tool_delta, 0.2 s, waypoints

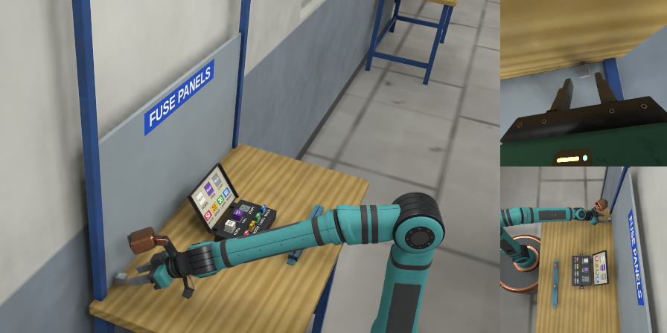R -210 1197 1235, -82 53 21, -25 0 -97, 42. Camera 2108, 5 55 84, 100 -9 0

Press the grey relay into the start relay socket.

R499501525501500500500
